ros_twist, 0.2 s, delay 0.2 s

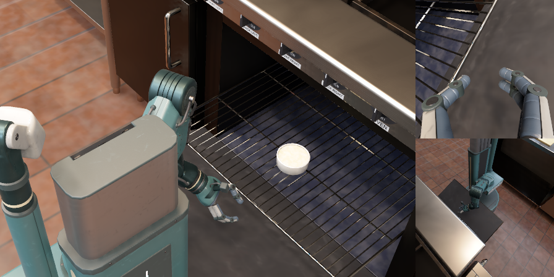R 46 -418 429, -57 -49 -66, -46 85 -25, 39, tips 0 -27 122, 10 26 123, -10 26 123. Camera -682 328 1807, 51 -45 -73, -64 -77 2

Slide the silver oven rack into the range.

twist: {linear: {x: 0.000, y: -0.002, z: -0.069}, angular: {x: 0.00, y: 0.00, z: 0.00}}
gripper: {position: 0.039}
thumb: {thumb_x: 0.000, thumb_y: 0.000, thumb_z: 0.000}
index: {index_x: 0.000, index_y: 0.000, index_z: 0.000}
middle: {middle_x: 0.000, middle_y: 0.000, middle_z: 0.000}
